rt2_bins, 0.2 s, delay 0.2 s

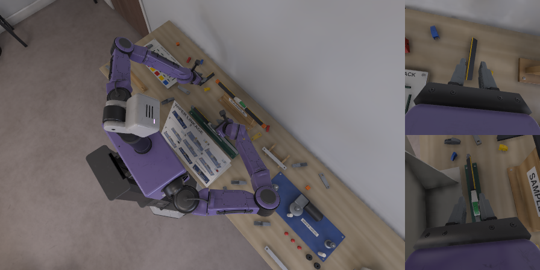R 407 7 943, -7 64 -77, 99 10 0, 32. L 550 336 845, 64 6 -77, 9 -100 0, 32. Base. Camera 107 -314 2102, 17 26 -95, 81 -58 -1

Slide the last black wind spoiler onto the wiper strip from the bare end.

0 128 128 128 128 128 128 168 128 128 114 128 128 129 169 128 128 128
